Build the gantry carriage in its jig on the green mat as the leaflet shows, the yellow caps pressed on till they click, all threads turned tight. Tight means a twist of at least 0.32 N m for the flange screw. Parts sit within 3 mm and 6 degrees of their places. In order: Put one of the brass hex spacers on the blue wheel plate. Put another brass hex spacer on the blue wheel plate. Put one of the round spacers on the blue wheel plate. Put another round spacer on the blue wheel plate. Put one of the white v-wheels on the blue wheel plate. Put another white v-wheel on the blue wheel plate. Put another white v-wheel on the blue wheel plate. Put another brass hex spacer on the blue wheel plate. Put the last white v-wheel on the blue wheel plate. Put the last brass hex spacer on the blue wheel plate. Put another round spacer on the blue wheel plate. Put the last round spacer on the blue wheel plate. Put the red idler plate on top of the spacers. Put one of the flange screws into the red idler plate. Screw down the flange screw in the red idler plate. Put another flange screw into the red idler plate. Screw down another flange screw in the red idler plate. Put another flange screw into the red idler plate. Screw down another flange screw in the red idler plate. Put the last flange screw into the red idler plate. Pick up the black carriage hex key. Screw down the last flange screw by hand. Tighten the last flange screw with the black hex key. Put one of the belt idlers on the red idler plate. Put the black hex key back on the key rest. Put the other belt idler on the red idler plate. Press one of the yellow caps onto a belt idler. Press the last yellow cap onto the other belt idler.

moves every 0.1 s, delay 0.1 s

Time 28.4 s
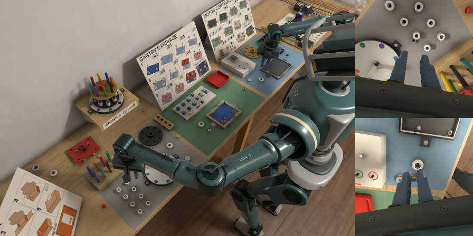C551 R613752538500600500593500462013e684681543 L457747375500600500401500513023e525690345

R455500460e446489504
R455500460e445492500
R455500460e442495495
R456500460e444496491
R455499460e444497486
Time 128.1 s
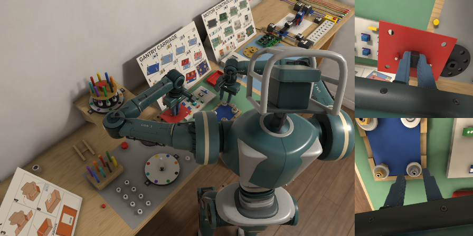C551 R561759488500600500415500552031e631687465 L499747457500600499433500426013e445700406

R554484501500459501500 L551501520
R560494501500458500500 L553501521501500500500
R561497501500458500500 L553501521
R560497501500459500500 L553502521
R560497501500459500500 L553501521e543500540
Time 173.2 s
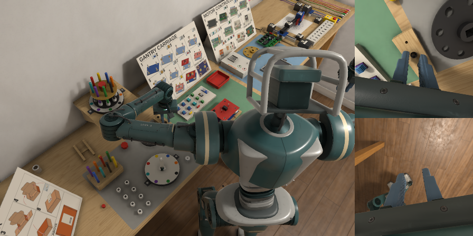C551 R703745492500600500596500473031e706687416 L486766458500600500401500483018e443695399

L500502500500497500482
hold
hold
hold
hold
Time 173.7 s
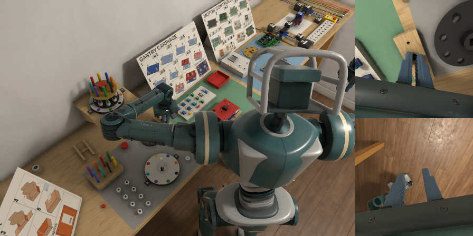C551 R703745492500600500596500473031e706687416 L486767458500600500403500474007e443696399

hold
L500498500
L500487500
L501475500500499500500
L507464500500493500500
L516461500500487500500e501492508
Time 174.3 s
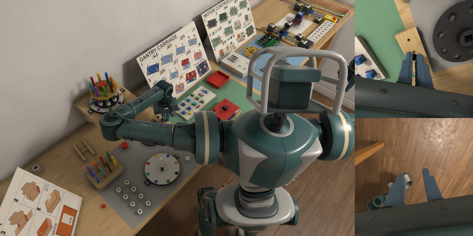C551 R703745492500600500596500473031e706687416 L486761458500600500403500474007e443695398

L533471502500483500500e505494523
L548485502500481500500e510497538
L556494502500480500500
L557498502501480499500
L557500502501480499500
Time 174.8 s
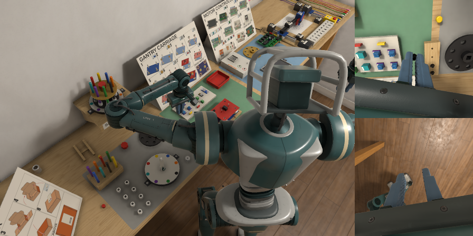C551 R703746492500600500596500473031e706687416 L506748459499600500417499445007e448693413

L557501502500480499500
L557501503500480499500e535500547
L557500502500480499500e540500544
L556500502501480499500e544502540
L553503502501481499500e543501534
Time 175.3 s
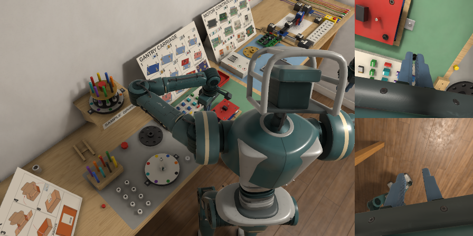C551 R703745492500600500596500473031e706687416 L538748460499600499443499418007e466694440

L539512501500484499500e533508522
L523519501500488499500e519512511
L510515500500493499500
hold
hold
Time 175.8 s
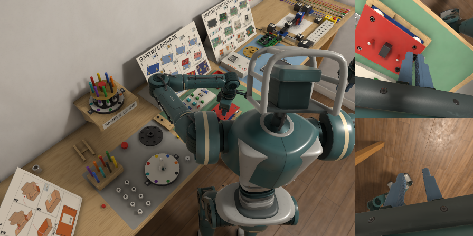C551 R703746492500600500596500473031e706687416 L556755461500600500466499406007e482697451

hold
hold
hold
L502504499
L505508498
L504508498
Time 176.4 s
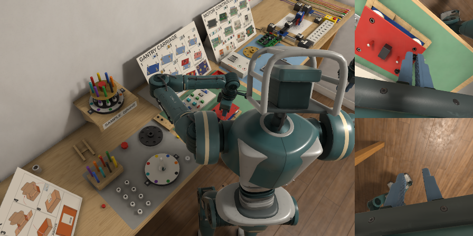C551 R703745492500600500596500473031e706687416 L557756460500600500466500406007e483698452

L501506500
L500506500
L500506500
L500506500
L500506500
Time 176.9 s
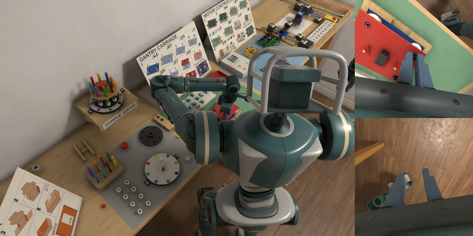C551 R703745492500600500596500473031e706687416 L557760460500600500466500406007e483700452

L500504500
hold
hold
L500503500500524500500
L500502500500548501500
L500502500500556501500e500494501
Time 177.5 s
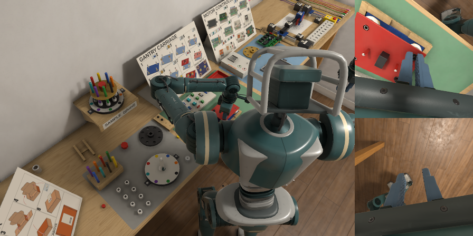C551 R703745492500600500596500473031e706687416 L557760460500600500444500417007e483700452

L500502500500558501500
L500502500500558501500
L500502500500557501500
L500502500499557501500e500494501
L500502500499557501500
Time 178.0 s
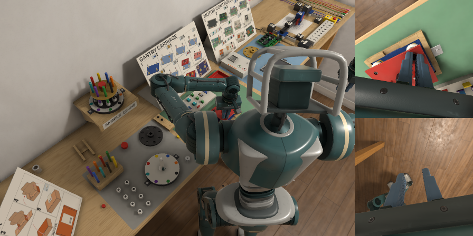C551 R703745492500600500596500473031e706687416 L557760460500600500401500511007e483697452

L501502500500558501500
L501502500500558501500
L501501500500558501500e501495501
L501501500500557501500
L501501500500557501500
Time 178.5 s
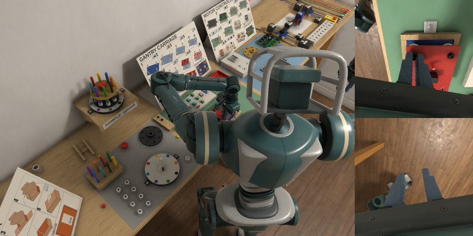C551 R703745492500600500596500473031e706687416 L557760460500600500464500593007e484694452

L501502500499557501500
L501501500499557500500e502493501
L500501500500557500500
L500501499500557500500
L500501499500557501500
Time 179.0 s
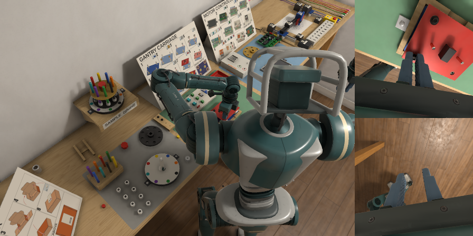C551 R703745492500600500596500473031e706687416 L557760460500600500557500582007e484692453

L500501499500557501500
L500501499500557501500
L500501499499557501500e501497501
L500501499499557501500
L500501500499557501500
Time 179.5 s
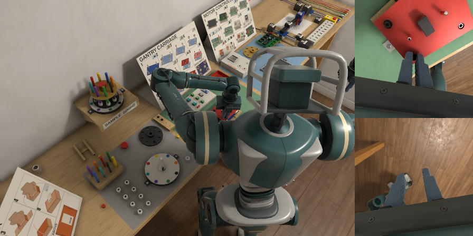C551 R703745492500600500596500473031e706687416 L557760460500600500599500488007e484691453

L500501500500557501500e499496500
L499501500500556501500
L499501500499549501510
L500501500499508500507
L500500500500465499500e501499500
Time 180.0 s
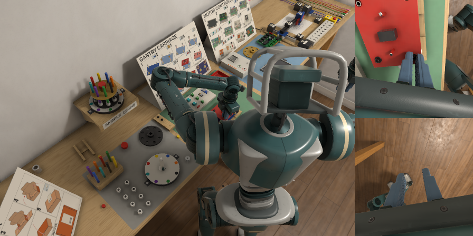C551 R703745492500600500596500473031e706687416 L557760460500600500539500408014e485690453

L500499500501446499500
L500499500501442500500
L500500500500442499500
L500500501500442499500e499503500
L500500500500442499500
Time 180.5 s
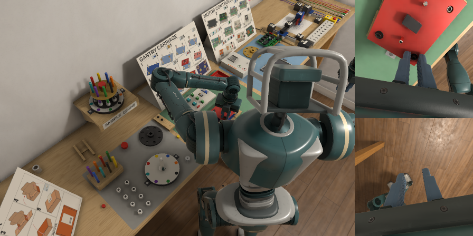C551 R703745492500600500596500473031e706687416 L557760460500600500599500485014e484691453

L501500500500442499500e501500501
L500500500500442500500
L500500500500442500500
L500500500500442499500
L500500500500443499500e498504499
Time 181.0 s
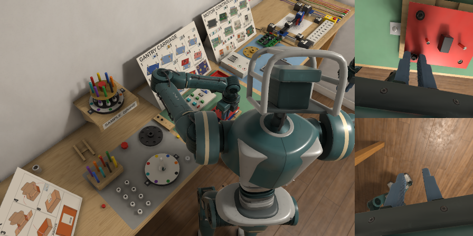C551 R703745492500600500596500473031e706687416 L557760460500600500557500582014e484693453

L500500500500442499500
L500501500500442500500e499502500
L500501500500442500500
L500499500501443499500
L500499499501443499500e498504499
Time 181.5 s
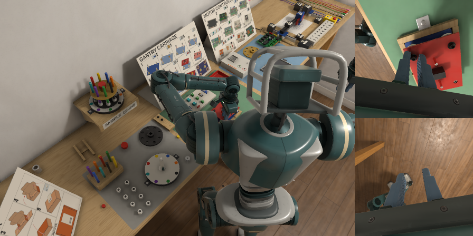C551 R703746492500600500596500473031e706687416 L557760460500600500462500592014e484695452

L500500500500442499500
L501501500500442499500e500503500
L500501500500442499500
L500500500500442499500
L500500500500442499500e501502500
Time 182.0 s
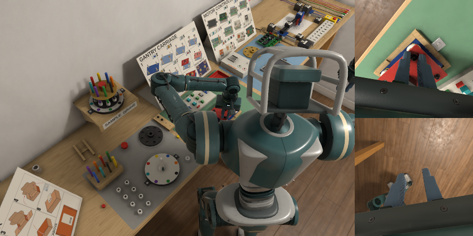C551 R703745492500600500596500473031e706687416 L557760460500600500400500507014e484697452

L500500500500442499500
L500500500500442499500
L500500500500443499500
L500500500500451499486e501502500
L500500500500491500500
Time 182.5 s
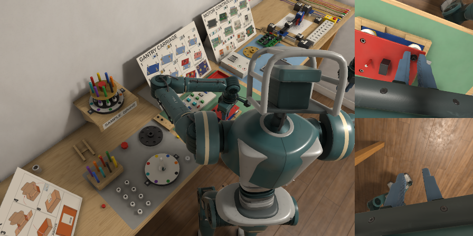C551 R703745492500600500596500473031e706687416 L557760460500600500449500414014e483700452

L500500500500535501500
L500500500500554501500
L500500500500558501500
L500500500500558501500
L500500500499558501500e501493501
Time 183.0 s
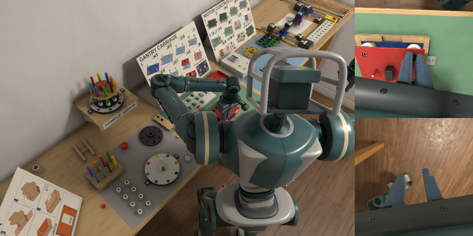C551 R703745492500600500596500473031e706688416 L557760460500600500408500460007e483698452

L500500500499558501500
L500500500500558501500
L500500500500558501500
L500500500500558501500e501493501
L500500500500558501500
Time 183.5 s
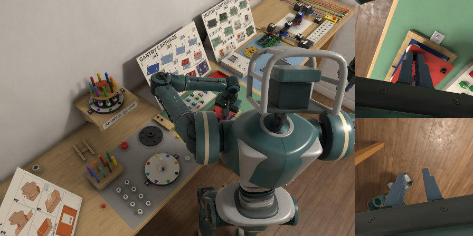C551 R703745492500600500596500473031e706687416 L557760460500600500417500555007e484696452

L501500500500558501500
L501500500500558501500
L501500500500558501500
L500500500499558501500
L500500500499558501500e502494501
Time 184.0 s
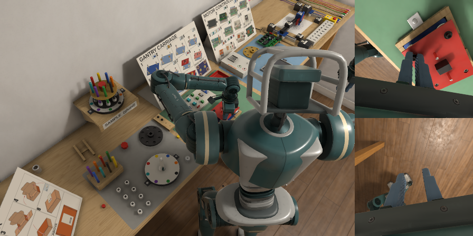C551 R703745492500600500596500473031e706687416 L557760460500600500512500599007e484694453

L500500500500557500500
L500500500500557500500
L500500500500558501500
L500500499500558501500
L500500499500558501500e502494500
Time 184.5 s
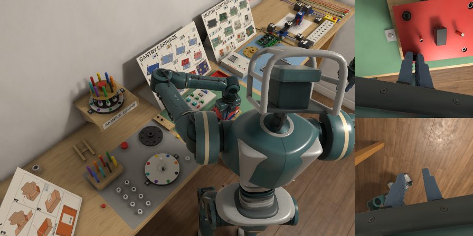C551 R703745492500600500596500473031e706687416 L557760460500600500597500523007e484692453

L500500499500558501500
L500500499499558501500
L500500500499558501500
L500500500500558501500
L500500500500554501500e500496500
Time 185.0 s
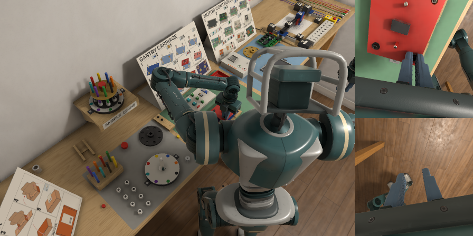C551 R703745492500600500596500473031e706687416 L557760460500600500572500431007e485690453

Re500501501 L500500500500533501500
L499500500500511500500
L500500500
hold
L500500500500496500510
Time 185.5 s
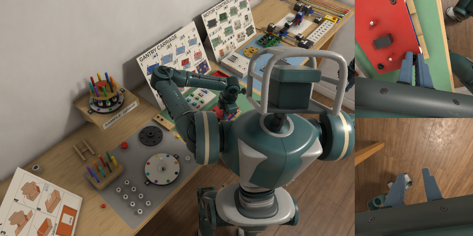C551 R703745492500600500596500473031e706687416 L557760460500600500528500404007e485689453

L500500500500475500507
L500500500500453500500
L500500500500444499500
L500500500500443499500e500503500
L500500500500442499500
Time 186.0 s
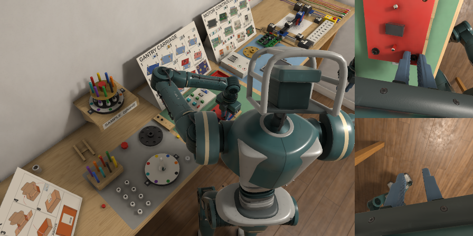C551 R703745492500600500596500473031e706687416 L557760460500600500577500436014e485690453

L500500500500442500500
L500500500500442500500e500502501
L500500500501443499500
L500500500501443499500
L500500500500442499500e500501500
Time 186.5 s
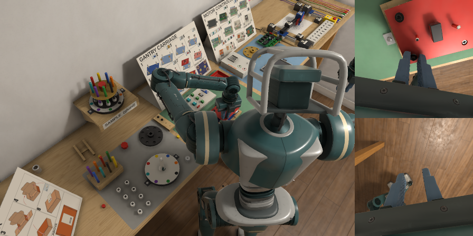C551 R703745492500600500596500473031e706687416 L557760460500600500587500549014e484693453

L500500500500442499500
L500499500500442499500
L500500500500442499500
L500500500500442499500e501502500
L500500500500442500500
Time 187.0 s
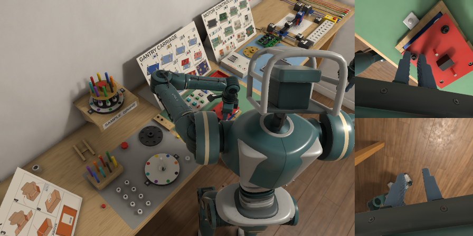C551 R703745492500600500596500473031e706687416 L557760460500600500494500600014e484694452

L500500500500443500500
L500501500500442499500e498505499
L500500500500442499500
L500500500500442499500e498503499
L500500500500442499500
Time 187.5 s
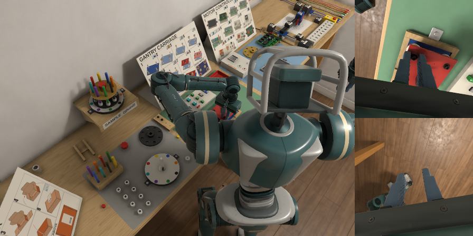C551 R703745492500600500596500473031e706687416 L557760460500600500408500539014e484696452

L500500500500443499500
L500500500500442499500e501503500
L500500500501442499500
L501500500501443499500
L500500500500442499500
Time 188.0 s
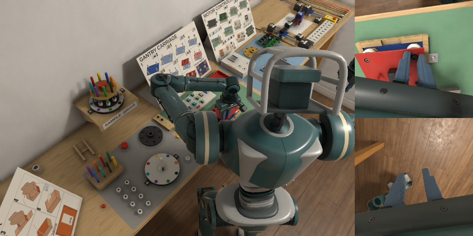C551 R703745492500600500596500473031e706687416 L557760460500600501424501435014e483699452

L500500500500450499486e501502500
L500500500500491500500
L500500500500535501500
L500500500500555501500
L500500500500558501500
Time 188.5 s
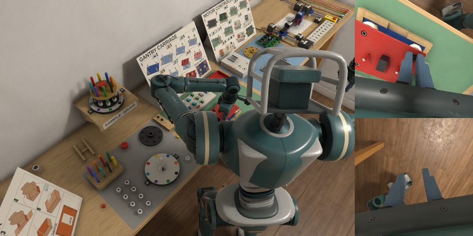C551 R703745492500600500596500473031e706688416 L557760460500600500434500425007e483699452

L500500500499558501500
L500500500499558501500e501493501
L500500500500557501500
L500500500500558501500
L500500500500558501500
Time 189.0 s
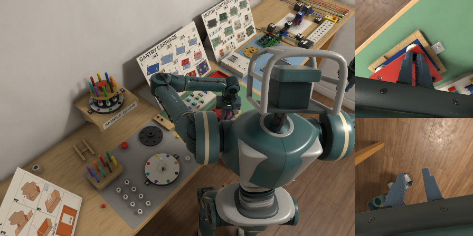C551 R703745492500600500596500473031e706687416 L557760460500600500403500525007e483696452

L500500500500558501500e501494501
L500500500500558501500
L501500500500558501500
L501500500500558501500
L500500500500557501500e502494501
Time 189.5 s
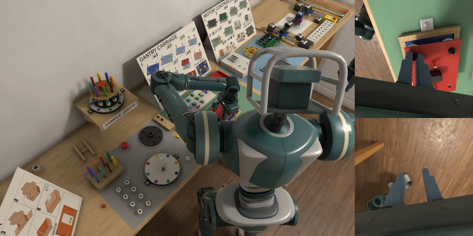C551 R703745492500600500596500473031e706688416 L557760460500600500479500598007e484694452

L500500500500558501500
L500500500500558501500
L500500500500558501500
L500500500500558501500e501495501
L500500500500558501500
